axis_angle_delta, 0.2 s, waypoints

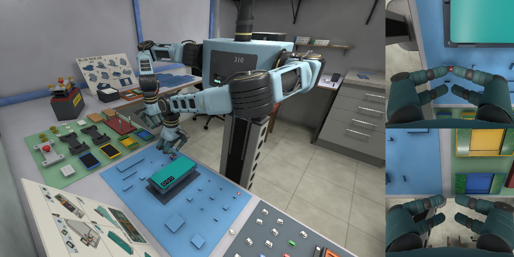R 310 -272 71, 0 1 -100, 0 -100 -1, 15, tips 19 -16 109, 19 16 109, -19 16 109, -19 -15 109. L 348 -100 40, 0 -2 -100, 100 -1 0, 6, tips 19 11 109, 19 -11 109, -19 -10 109, -19 10 109. Base. Camera 725 354 506, -64 -57 -52, -67 74 0

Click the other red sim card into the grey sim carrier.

right position: 0.0 0.0 0.0; rotation: -1.00 0.02 -0.02 0.1; gripper: 1.5; thumb: 0.0 -0.1 0.0; index: 0.0 0.0 0.0; middle: 0.0 0.0 0.0; ring: 0.0 0.0 0.0
left position: -0.7 6.4 3.6; rotation: -1.00 0.08 0.01 3.5; gripper: 0.6; thumb: 0.0 0.0 0.0; index: 0.0 -0.1 0.1; middle: 0.0 0.0 0.0; ring: 0.0 -0.1 0.0
base: 0.0 0.0 0.0
